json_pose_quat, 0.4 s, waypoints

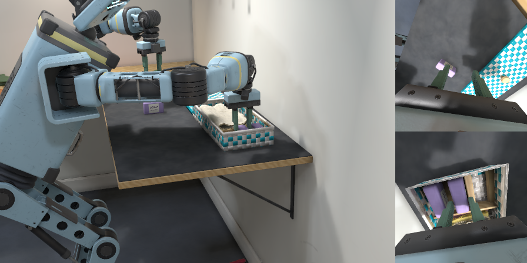R 603 -225 57, 1 0 -100, -100 5 -1, 35. L 429 315 163, -1 0 -100, 95 32 -1, 53. Base. Camera 5 -1652 590, 28 90 -33, 95 -31 -4
{"right": {"position": [0.603, -0.225, 0.057], "rotation": [0.005, -0.689, 0.725, -0.002], "gripper": 0.035}, "left": {"position": [0.429, 0.315, 0.163], "rotation": [0.002, -0.585, -0.811, 0.003], "gripper": 0.053}, "base": [0.000, 0.000, 0.000]}

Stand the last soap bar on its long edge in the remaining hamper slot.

{"right": {"position": [0.584, -0.237, 0.112], "gripper": 0.042}, "left": {"position": [0.419, 0.277, 0.137], "rotation": [0.001, -0.333, -0.943, -0.002]}}
